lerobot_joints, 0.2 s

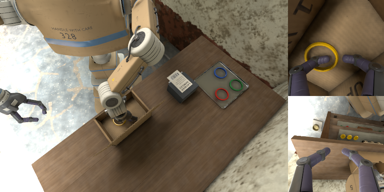R joints 124 40 -114 109 -60 15 31, 437 -217 971, 20 26 -94, -67 74 6, 26, tips 0 -21 146, 0 21 147. L joints 104 4 -125 72 -60 21 60, 461 143 823, 0 0 -100, 19 98 0, 25, tips 0 21 129, 0 -21 130. Torso joints 451. Base. Camera 633 251 1585, -36 0 -93, 9 100 -3
{"right_j1.pos": 123.6, "right_j2.pos": 40.5, "right_j3.pos": -114.1, "right_j4.pos": 109.4, "right_j5.pos": -60.3, "right_j6.pos": 15.4, "right_j7.pos": 30.7, "right_grip.pos": 21, "right_thumb_x.pos": 0.0, "right_thumb_y.pos": -21.4, "right_thumb_z.pos": 146.0, "right_index_x.pos": 0.0, "right_index_y.pos": 21.3, "right_index_z.pos": 147.1, "left_j1.pos": 103.8, "left_j2.pos": 3.7, "left_j3.pos": -125.4, "left_j4.pos": 72.4, "left_j5.pos": -59.9, "left_j6.pos": 21.0, "left_j7.pos": 59.8, "left_grip.pos": 20, "left_thumb_x.pos": 0.0, "left_thumb_y.pos": 21.4, "left_thumb_z.pos": 129.5, "left_index_x.pos": 0.0, "left_index_y.pos": -20.6, "left_index_z.pos": 130.5, "t1.pos": 451.4, "forward.pos": 0.0, "left.pos": 0.0, "turn_left.pos": 0.0}

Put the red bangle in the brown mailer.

{"right_j1.pos": 123.7, "right_j2.pos": 40.5, "right_j3.pos": -114.0, "right_j4.pos": 109.4, "right_j5.pos": -60.3, "right_j6.pos": 15.4, "right_j7.pos": 30.7, "right_grip.pos": 21, "right_thumb_x.pos": 0.0, "right_thumb_y.pos": -21.4, "right_thumb_z.pos": 146.1, "right_index_x.pos": 0.0, "right_index_y.pos": 21.2, "right_index_z.pos": 147.2, "left_j1.pos": 104.6, "left_j2.pos": 4.0, "left_j3.pos": -124.9, "left_j4.pos": 73.1, "left_j5.pos": -60.4, "left_j6.pos": 21.3, "left_j7.pos": 60.0, "left_grip.pos": 20, "left_thumb_x.pos": 0.0, "left_thumb_y.pos": 21.2, "left_thumb_z.pos": 129.5, "left_index_x.pos": 0.0, "left_index_y.pos": -20.8, "left_index_z.pos": 130.7, "t1.pos": 451.4, "forward.pos": 0.1, "left.pos": 0.0, "turn_left.pos": 0.0}
